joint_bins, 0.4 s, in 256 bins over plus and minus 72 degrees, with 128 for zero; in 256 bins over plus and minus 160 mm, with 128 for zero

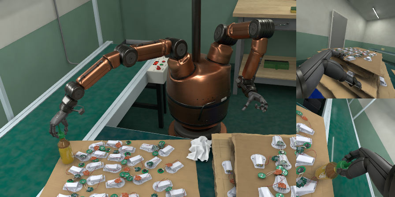R joints 73 53 -8 39 -4 31 9, 197 -870 170, 0 -1 -100, 13 -99 1, 25, tips 13 21 104, 17 58 105, 3 60 105, -11 52 101. L joints -14 65 -12 130 -10 -92 51, 485 1 170, 52 -76 -40, -85 -43 -30, 81, tips 13 11 103, 20 -89 104, 5 -89 105, -9 -34 56. Torso joints 135. Camera 1469 -963 1043, -79 34 -51, 43 90 -7

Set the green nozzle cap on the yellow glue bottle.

128 127 128 131 128 125 128 32 127 129 128 128 128 128 128 128 128 128 128 128 128 128 128 128 128 128 128 255 128 128 128 128 128 128 128 128 128 128 128 128 128
